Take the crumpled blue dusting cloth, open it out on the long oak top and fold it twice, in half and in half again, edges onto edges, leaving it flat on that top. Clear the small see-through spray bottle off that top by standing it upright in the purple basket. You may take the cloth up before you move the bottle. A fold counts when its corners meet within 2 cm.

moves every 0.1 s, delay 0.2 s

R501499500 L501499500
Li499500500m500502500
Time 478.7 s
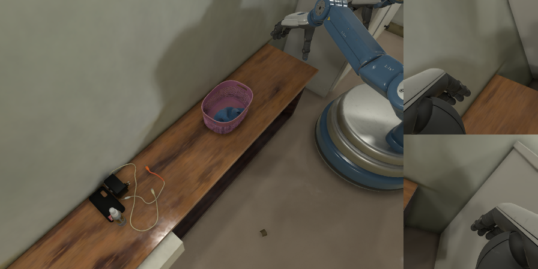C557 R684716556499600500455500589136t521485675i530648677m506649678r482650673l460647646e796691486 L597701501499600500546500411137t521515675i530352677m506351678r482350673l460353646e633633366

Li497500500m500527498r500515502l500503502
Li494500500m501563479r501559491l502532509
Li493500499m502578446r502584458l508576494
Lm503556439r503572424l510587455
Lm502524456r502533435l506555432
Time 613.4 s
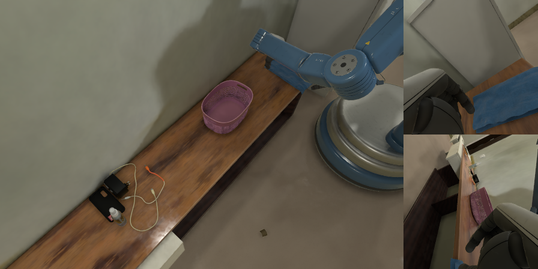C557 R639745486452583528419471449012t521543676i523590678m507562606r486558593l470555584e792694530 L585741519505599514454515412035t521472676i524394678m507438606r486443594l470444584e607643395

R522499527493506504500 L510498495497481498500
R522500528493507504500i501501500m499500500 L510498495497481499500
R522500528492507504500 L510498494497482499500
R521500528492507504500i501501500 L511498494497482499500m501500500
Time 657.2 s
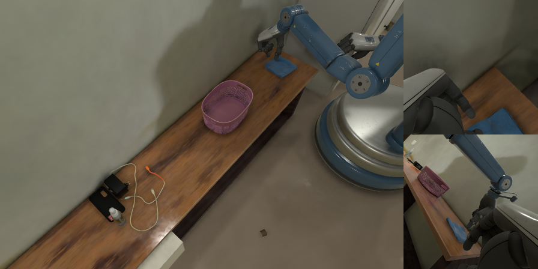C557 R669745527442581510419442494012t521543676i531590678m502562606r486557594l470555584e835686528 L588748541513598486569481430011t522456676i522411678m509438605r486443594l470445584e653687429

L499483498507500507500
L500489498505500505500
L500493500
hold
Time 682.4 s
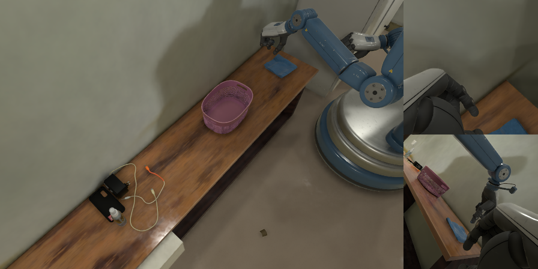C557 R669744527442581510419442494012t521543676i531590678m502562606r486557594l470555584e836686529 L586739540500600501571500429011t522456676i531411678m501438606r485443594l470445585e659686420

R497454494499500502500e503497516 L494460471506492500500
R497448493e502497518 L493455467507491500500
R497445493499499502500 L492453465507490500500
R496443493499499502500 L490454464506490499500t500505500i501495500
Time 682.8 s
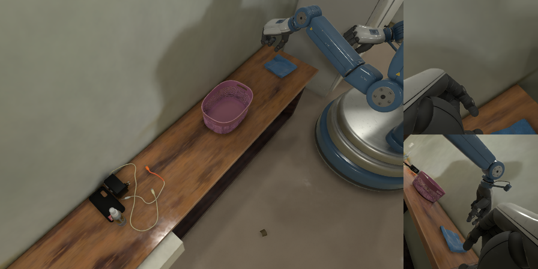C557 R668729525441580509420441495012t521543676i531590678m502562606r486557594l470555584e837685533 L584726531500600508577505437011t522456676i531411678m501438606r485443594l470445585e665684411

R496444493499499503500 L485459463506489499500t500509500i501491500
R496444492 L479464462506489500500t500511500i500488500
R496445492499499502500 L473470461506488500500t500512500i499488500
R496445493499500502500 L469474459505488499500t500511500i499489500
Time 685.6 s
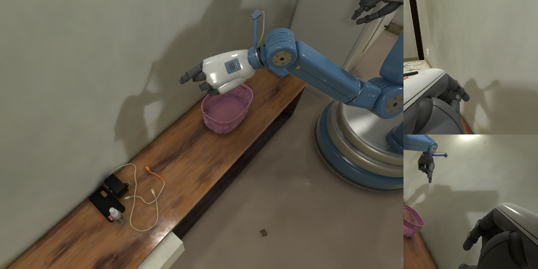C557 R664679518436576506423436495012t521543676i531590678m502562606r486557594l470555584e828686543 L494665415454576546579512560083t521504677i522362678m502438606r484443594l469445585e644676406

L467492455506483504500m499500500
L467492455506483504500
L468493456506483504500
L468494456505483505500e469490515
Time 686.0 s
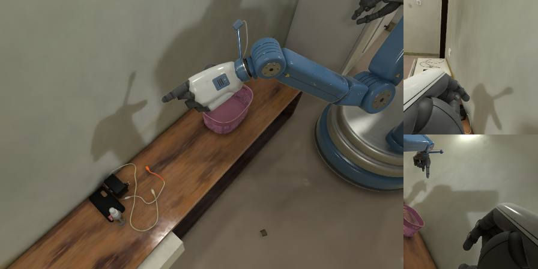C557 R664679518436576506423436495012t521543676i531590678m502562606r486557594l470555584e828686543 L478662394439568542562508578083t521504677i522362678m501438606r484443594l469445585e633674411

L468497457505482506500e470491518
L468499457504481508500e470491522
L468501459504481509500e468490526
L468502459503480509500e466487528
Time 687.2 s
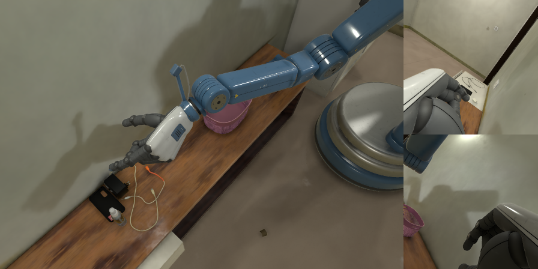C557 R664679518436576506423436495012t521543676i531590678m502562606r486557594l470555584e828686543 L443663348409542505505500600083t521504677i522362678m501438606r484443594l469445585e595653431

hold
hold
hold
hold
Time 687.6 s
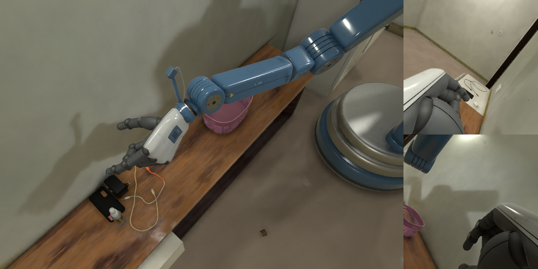C557 R664679518436576506423436495012t521543676i531590678m502562606r486557594l470555584e828686543 L442663347409541502502500600083t521504677i522362678m501438606r484443594l469445585e594652432

L501498500
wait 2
R501501500 L502500500
R501505500e498507499 L502505500e500505498
R501511500e498513499 L502510500r501500500e499511498
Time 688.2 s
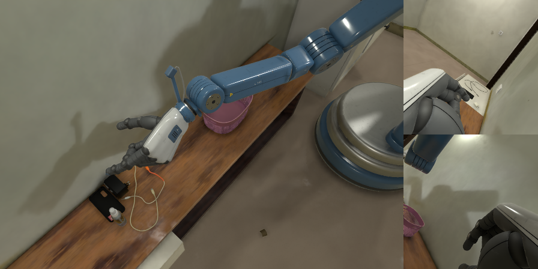C557 R664679518436576506423436495012t521543676i531590678m502562606r486557594l470555584e828686543 L442663347409541502502500600083t521504677i522362678m501438606r484443594l469445585e594652432

R501517499e497520500 L501516500e499517498
R501520500e498522500 L501519499e498519499
R501525500e499523499 L501524499e499521499
R501527500e500523498 L501526500e499521500
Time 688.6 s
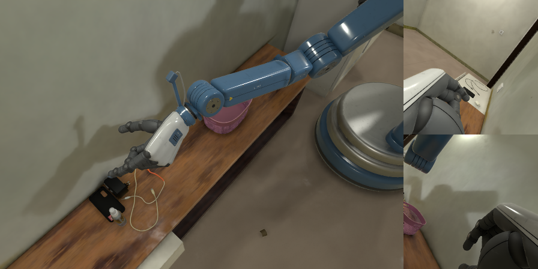C557 R664687518436576506423436495012t521543676i531590678m502562606r486557594l470555584e829692543 L442671347409541502502500600083t521504677i522362678m501438606r485443594l470445585e594659432

R501525499e499523499 L501524500e499521500
R501522500e498523500 L502521500e499521500
R501520500e498523500 L502519499e499520500
R501521500e498523500 L501520500m501500500e498520500
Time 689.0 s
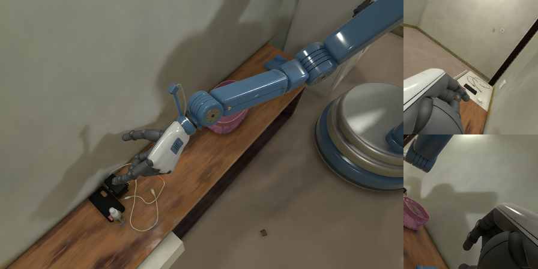C557 R664696518436576506423436495012t521543676i531590678m502562606r486557594l470555584e829701543 L442680347409540502502500600083t521504677i522362678m501438606r485443594l470445585e594668432

R501521499e498523500 L501520500e498520499
R501522499e498523500 L501520500e499520499
R501520500e498523500 L502519499e499520499
R501521500e498523500 L501521500e499520499
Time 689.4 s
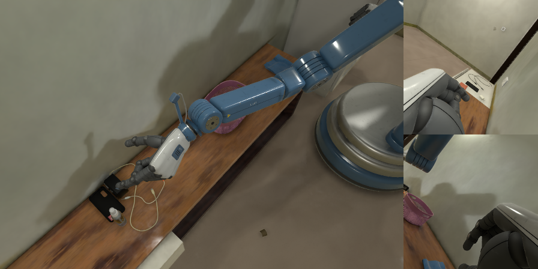C557 R664705518436576506423436495012t521543676i531590678m502562606r486557594l470555584e829710543 L442689347409541502502500600083t521504677i522362678m502438606r485443594l470445584e594677432

R501520500e498523500 L501520500e499520499
R501521499e498523500 L501519500e498520500
R501521500e498523500 L501519499e498520500
R501522500e498523500 L501520500e499521499
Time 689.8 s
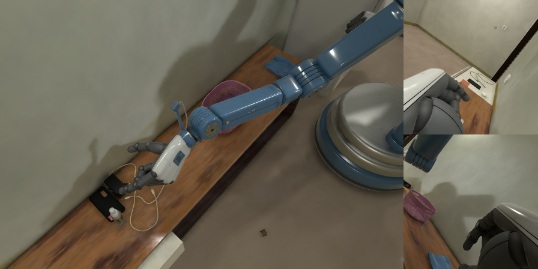C557 R664715518436576506423436495012t521543676i531590678m502562606r486557594l470555584e829719543 L442698347409541502502500600083t521504677i522362678m502438606r485443594l470445584e594685432

R501522500e498523500 L501521500e499521499
R501521499e498523500 L502520500r501500500e499521500
R501520500e498523500 L502519499e499520500
R501520500e498523500 L501520500e499520499
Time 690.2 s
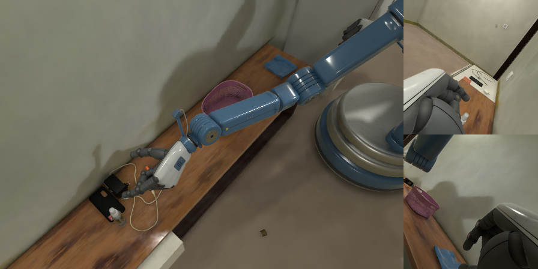C557 R664723518436576506423436495012t521543676i531590678m502562606r486557594l470555584e829728543 L442706347409541502502500600083t521504677i522362678m502438606r486443594l470445584e594694432

R501521500e497523500 L501520500e499520499
R500522499e498523500 L501521500e499521499
R500521500e498523500 L501520499e499521500
R501519500e497523501 L501518500e499521499
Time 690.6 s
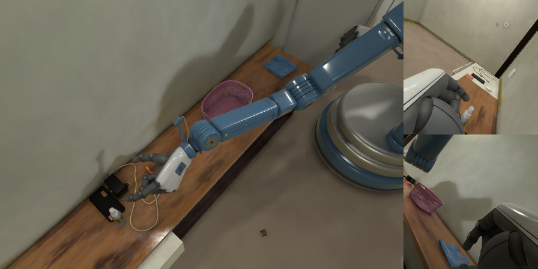C557 R664731518436576506423436495012t521543676i531590678m502562606r486557594l470555584e829737542 L442715347409541502502500600083t521504677i522362678m502438606r486443594l470445584e594703432

R501515500e496523502 L501514500e498520499
R501510499e496518502 L501509500e499515499
R501505500e497510501 L501504499e498507499
R501501500e498503500 Le499501499
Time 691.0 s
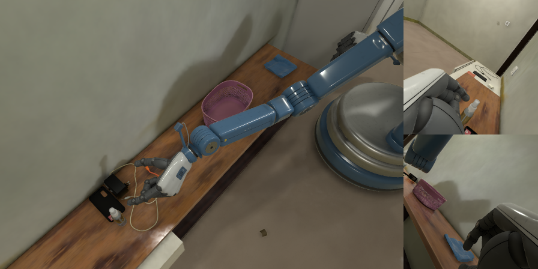C557 R664738518436576506423436495012t521543676i531590678m502562606r486557594l470555584e828746543 L442722348409541502502500600083t521504677i522362678m502438606r486443594l470445584e594712432

Re498500500
hold
hold
hold
L501499500
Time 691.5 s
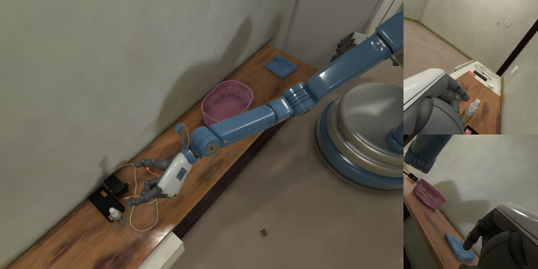C557 R665739518436576506423436495012t521543676i531590678m502562606r486557594l470555584e828746543 L442723347409541502502500600083t521504677i522362678m502438606r486443594l470445584e594712432

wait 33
L501498500
hold
hold
hold
hold
hold
hold
hold
hold
hold
hold
hold
hold
hold
hold
hold
hold
hold
hold
hold
hold
hold
hold
hold
hold
hold
Lt500501500i500499500m498500500
Lt500510498i501488495m498497508r500500504l500500501
Lt500527492i503473487m498479534r498490531l501502515
Lt501539481i504465479m500439551r493449561l496479552
Lt503537477i505468478m497391536r491392550l489422560
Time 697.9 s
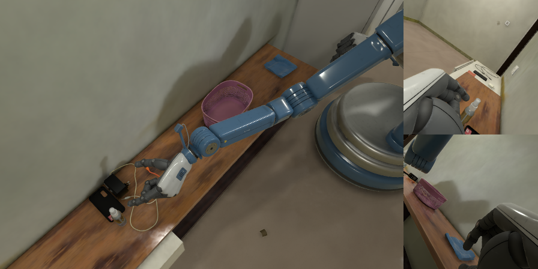C557 R665739518436576506423436495012t521543676i531590678m502562606r486557594l470555584e828746543 L442723347409541502502500600092t521509676i523356675m502437610r486443597l470445585e594712432

Lt500522482i505482485m492405510r497384516l485382520
Lt499510489i504488489m502439491r501429492l488402483
Lt498503495m504477490r505477491l496454473
Lm501491495r503492495l501488487
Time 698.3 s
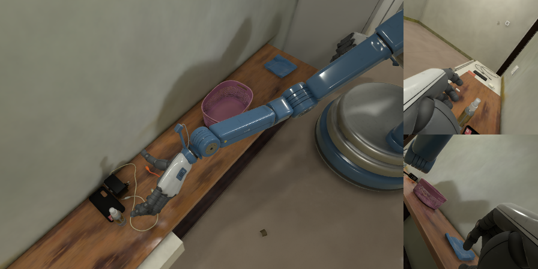C557 R665739518436576506423436495012t521543676i531590678m502562606r486557594l470555584e828746543 L442723347409541502502500600137t523551652i529320652m498329655r479331653l457349642e594712432

Lm503496498r502491494
Lr500493495l500494492
Ll499496494
Lm502500500
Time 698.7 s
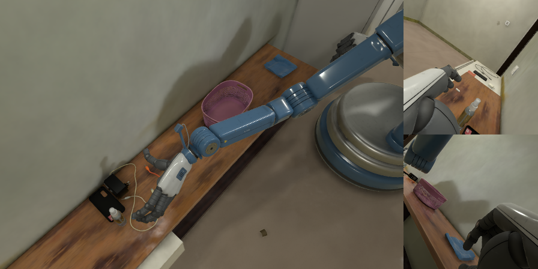C557 R665739518436576506423436495012t521543676i531590678m502562606r486557594l470555584e828746543 L442723347409541502502500600137t521553649i530315647m503315648r482315643l457323620e594712432

Rr499500500
hold
Lm501500500
hold
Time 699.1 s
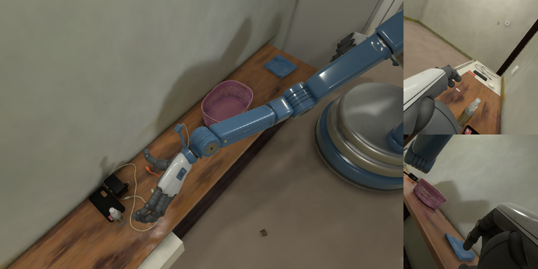C557 R665739518436576506423436495012t521543676i531590678m502562606r485557594l470555584e828746543 L442723347409541502502500600137t521553649i530315647m505315649r482314643l456323619e594712432

hold
Rr501500500
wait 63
L501498500498501499500t500499500i500501501m500501501r500500501l501502503
L502499500496502497500t500496503i500505505m500504505r500504505l502505507
L503499500494503495500t500492505i500508508m500508508r500508508l503508509
L503500499492505494500t500491509i500510510m500510510r500510510l503509510
L503499499489507492500t500489511i500511511m500511511r500511510l502509509
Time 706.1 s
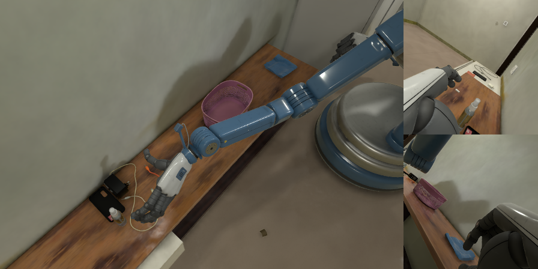C557 R665739518436576506423436495012t521543676i531590678m502562606r486557594l470555584e828746543 L442723347410544502505505600137t521549651i530319652m505319653r482318647l458329626e595713430

L504500499486509490500t500489509i500511510m500511510r500511510l501504504
L504499500486509490500t500490507i500511510m500511510r500511510l500504503
L504501500486509490500t500491505i500505504m500506504r500504504l500503503
L504501500486509490500i500505504m500504503r500504504
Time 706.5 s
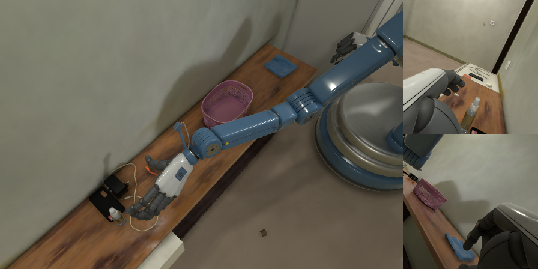C557 R665739518436576506423436495012t521543676i531590678m502562606r486557594l470555584e828746543 L443724347416554503515519597137t521537662i530331663m505331665r482330659l460336633e599714422

L504500500486509490500t500503500i500502501m500501500
L503500500486509490500t500506497i500504502m500502501
L503500498486509490500t500507495i500501500m500501500e509490470
L503501497486509490500t500500498
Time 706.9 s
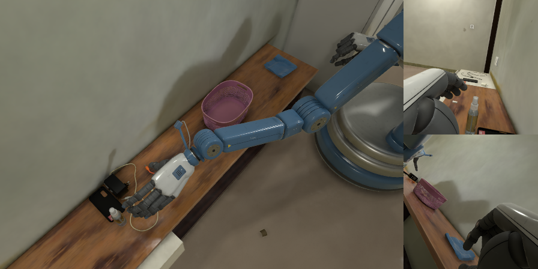C557 R665739518436576506423436495012t521543676i531590678m502562606r486557594l470555584e828746543 L445726347426567500532536588137t521534666i530337668m505336669r482335664l460340636e604713412

L502501495487509490500t500495502i500499500
L501501495487509490500t500498501i500501501m500501501
L501501493486509490500t500495502i500503502
L502501493486509490500t500498501i500499500m500499500
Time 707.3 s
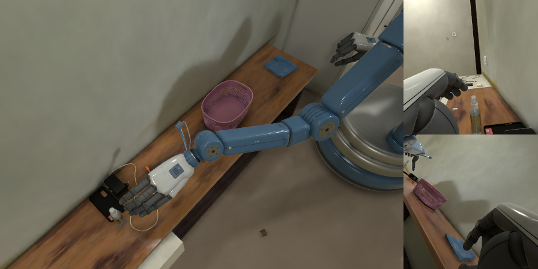C557 R665739518436576506423436495012t521543676i531590678m502562606r486557594l470555584e828746543 L446727346435576495546545577137t521532665i530337668m505337669r482336664l460340636e606708401

L501501493486509490500t501499501i500499499
L501502493487509490500t501500501i500498499m500499500
L501502493487509490500t500500501
L500502494488508491500t499500500
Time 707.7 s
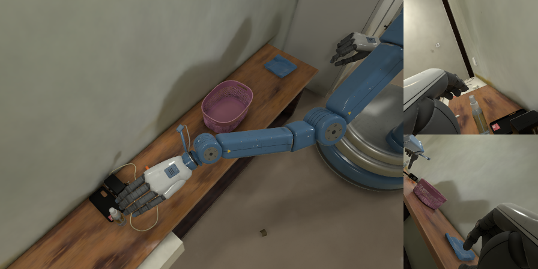C557 R665739518436576506423436495012t521543676i531590678m502562606r486557594l470555584e828746543 L447729343446583486562551560137t522530666i530338668m505337669r482336664l460340636e607701392

L499502494489506492500
L495503494492505494500
L492503493495503496500
L490504493
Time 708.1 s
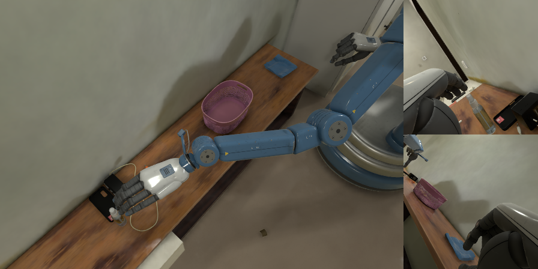C557 R665739518436576506423436495012t521543676i531590678m502562606r486557594l470555584e829746543 L446731339455586476575550543137t521530667i530337668m505337669r482336664l460340636e605693388

L489504493
L489504494
L490502495500500501500
L494501496
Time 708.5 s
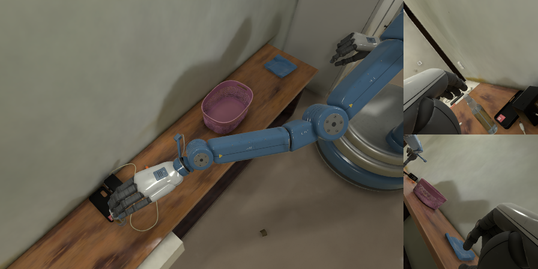C557 R665739518436576506423436495012t521543676i531590678m502562606r486557594l470555584e829746543 L442734337457587476576550542137t521530667i530337668m505337670r482336664l460340636e598686391

L497499497
hold
hold
hold
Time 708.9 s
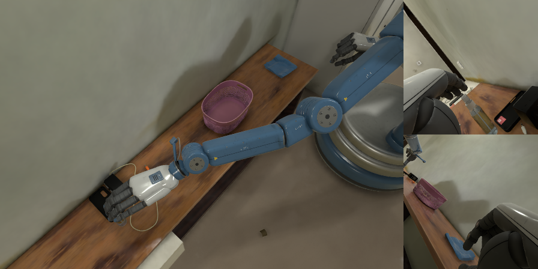C557 R665739518436576506423436495012t521543676i531590678m502562606r486557594l470555584e829746543 L439735335456587476576550542137t521530667i530337668m505337670r482336664l460340636e594683393

hold
hold
hold
L501498501
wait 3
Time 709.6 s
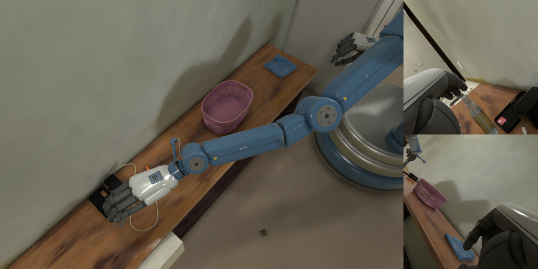C557 R665739518436576506423436495012t521543676i531590678m502562606r486557594l470555584e829746543 L439735335456587476576550542137t521530667i530337668m505337670r482336664l460340636e594683394

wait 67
L501499500
hold
L500500499500500501500
L499502498
L498504497500500501500
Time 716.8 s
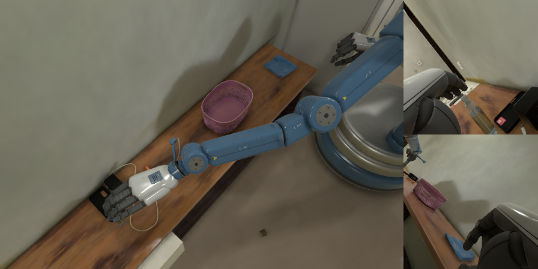C557 R665739518436576506423436495012t521543676i531590678m502562606r486557594l470555584e829746543 L439735335456586476576550542137t521530667i530337668m505337670r482336664l460340636e594683394

L498503497499500501500
L499503498
L501503499500500501500
L502504500
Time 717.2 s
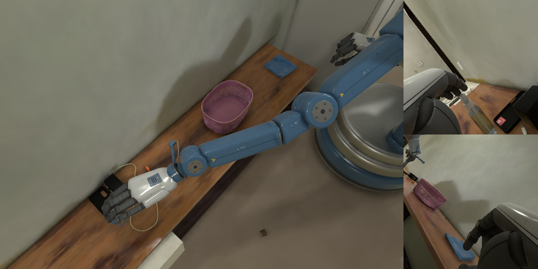C557 R665739518436576506423436495012t521543676i531590678m502562606r486557594l470555584e829746543 L437737334455586475575551541137t521530667i530337668m505337670r482336664l460340636e590681397

L502504500
L502503500
L502501501
L503500501500500499500
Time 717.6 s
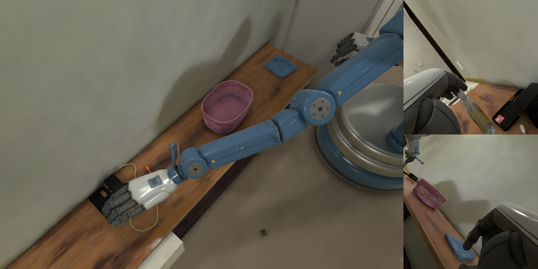C557 R665739518436576506423436495012t521543676i531590678m502562606r486557594l470555584e829746543 L437740334454586475575552541137t521530667i530337668m505337670r482336664l460340636e589680399

L502500501
hold
hold
hold
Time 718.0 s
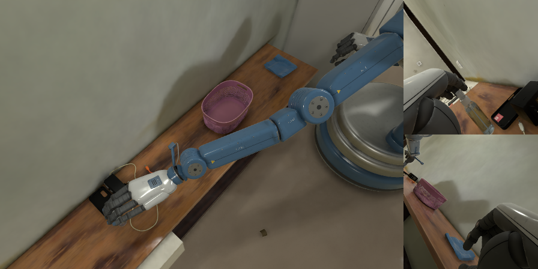C557 R665739518436576506423436495012t521543676i531590678m502562606r486557594l470555584e829746543 L437740334455586475575551541137t521530667i530337668m505337670r482336664l460340636e588679400

hold
hold
L504498501
hold
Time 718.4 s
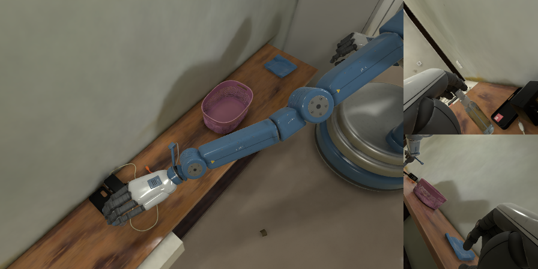C557 R665739518436576506423436495012t521543676i531590678m502562606r486557594l470555584e829746543 L437741334455586475576551541137t521530667i530337668m505337670r482336664l460340636e588679400

L504498500
hold
hold
hold
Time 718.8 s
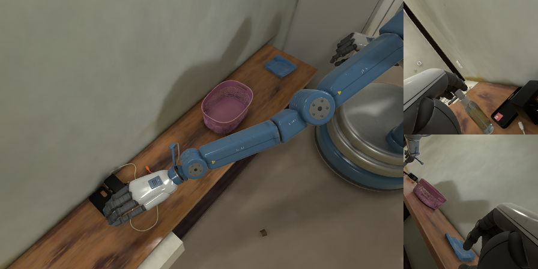C557 R665739518436576506423436495012t521543676i531590678m502562606r486557594l470555584e829746543 L438741334455586475576551541137t521530667i530337668m505337670r482336664l460340636e589680398

hold
hold
hold
hold
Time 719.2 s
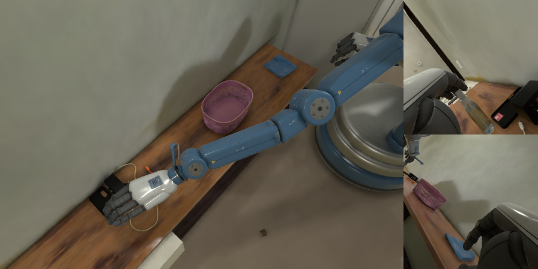C557 R665739518436576506423436495012t521543676i531590678m502562606r486557594l470555584e829746543 L438741334455586475576551541137t521530667i530337668m505337670r482336664l460340636e589680398

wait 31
Li500501501m500501501r500502501
L501497501500500501500t500498501m500501500r500503502l500502502
Lt500497501i500503501m500502500r500505503l500505504
L500496500500500502500t500500501i500503501m500502501r500502501l500501501
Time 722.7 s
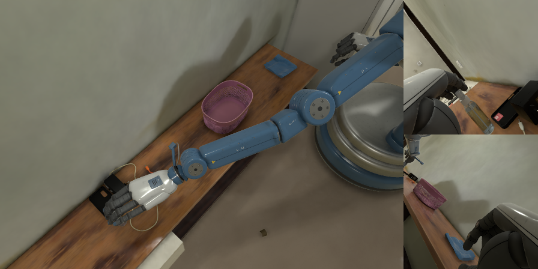C557 R665739518436576506423436495012t521543676i531590678m502562606r486557594l470555584e829746543 L437740334455586475575551541137t521529667i530338669m505337670r482337665l460340637e589680399

Lt500497502i500506503m500504503r500504502l500503502
L501495500i500504503m500504503r500504502l500503502
L501495500499500501500t500496502m500505503r500505503l500505504
L501495500t500497502i500504503m500505503r500504503l500504503
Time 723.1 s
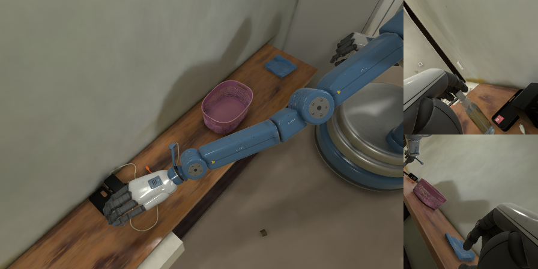C557 R665739518436576506423436495012t521543676i531590678m502562606r486557594l470555584e829746543 L437740334454585475575552541137t521526669i530343671m505341672r482342668l460345640e589680399

L501495500499500502500t500496503i500504503m500505503r500504503l500505503
L501495499i500505503m500505503r500504502l500504503
Lt500496502i500507503m500505502r500505502l500504502
L501495500499500501500t500495503m500505502r500504501l500503502
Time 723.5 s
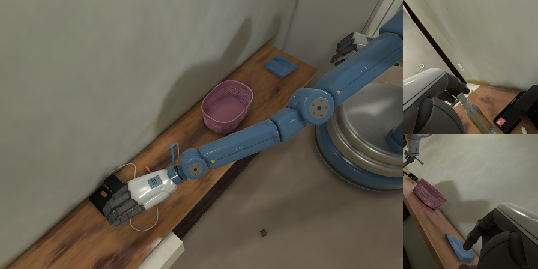C557 R665739518436576506423436495012t521543676i531590678m502562606r486557594l470555584e829746543 L436739333452584474574554540137t521522672i530348675m505348676r483348672l460351645e589680399

Lt500494503i500505502m500504501r500505501l500503502
L501496500500500502500m500504501l500501501
L501495500500500502500t501494502i500502501m500505500r500504500l500502501
L501495500i500503501m500505500r500504500l500503502
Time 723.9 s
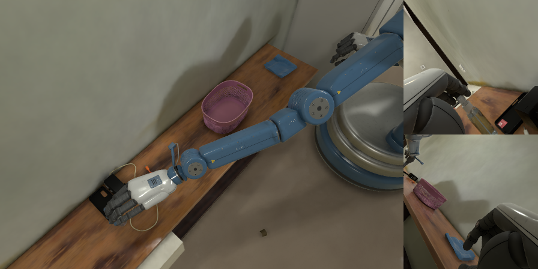C557 R665739518436576506423436495012t521543676i531590678m502562606r486557594l470555584e829746543 L436738333451583474573556540137t521516675i530353677m505353678r483353673l460354647e588680400

L502496500499500501500t500495501i500506500m500505500r500505500l500501501
L501496500t500497501i500505500m500504500
L502496500499499501500t500495500i500504499m500504500r500504500l500502501
L501495500t500495500i500503500m500504500r500504500l500503501
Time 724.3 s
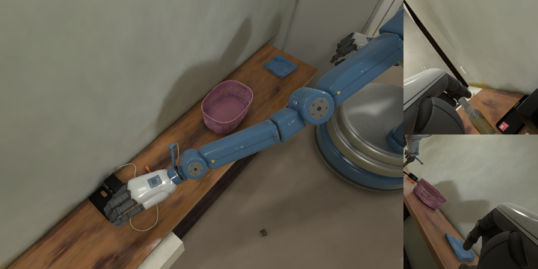C557 R665739518436576506423436495012t521543676i531590678m502562606r486557594l470555584e829746543 L435737333450582473572557539131t521511676i530360678m506359678r483358673l460356648e589681400

L502496500500500501500i500505500m500504500r500505500l500504502
L501496500t500496500m500504500
L502496500499500501500i500502500m500501500r499504500l500502501
L501495500499500501500t500493501i500503501m500502500r499504500l500504502
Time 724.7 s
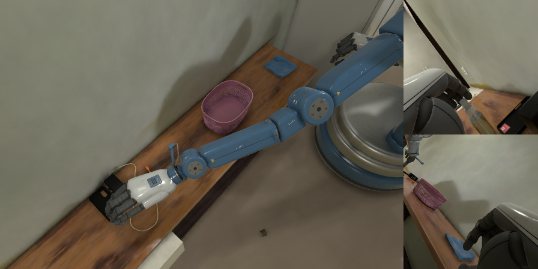C557 R665739518436576506423436495012t521543676i531590678m502562606r486557594l470555584e829746543 L435736333449582473571558539120t521505677i530364678m506364678r483363673l460360649e589681400

L502496500499500501500t500498500i500503500m500503500r500503500l500494497
L501496500500500502500t500496500i500505500m500505500r500504500l500495498
L502497500m500505500r500505500l500498499
L501496500499500501500t500497500i500504500m500505500l500505502
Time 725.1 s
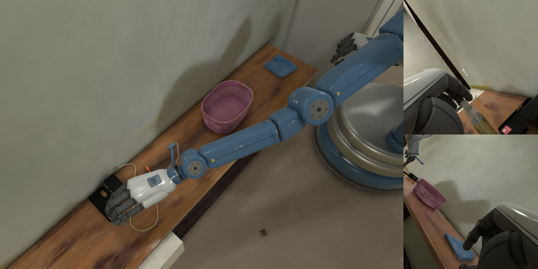C557 R665739518436576506423436495012t521543676i531590678m502562606r486557594l470555584e829746543 L434735332447580472570560539110t522500677i530369678m506368678r482368673l460356648e589681400

L502495500499500501500t500497500i500503500m500504500l500507503
Lt500497500r500501500l500505502
Lt500497500i500501500l500503502
L502498500i500502500m500501500l499501501
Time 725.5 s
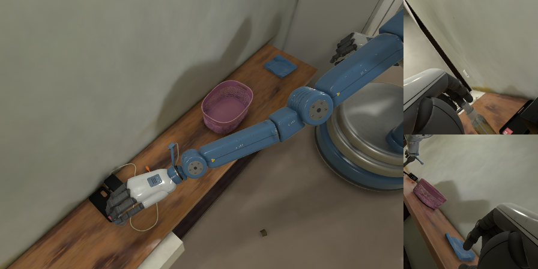C557 R665739518436576506423436495012t521543676i531590678m502562606r486557594l470555584e829746543 L434734332447580471570561538103t522496677i530372678m506372678r482372672l462369654e589682400

Lt500501500i500501500
Lt500501500
Lt500496500i500502500m500502500
Lt499500500i500499500m500500501
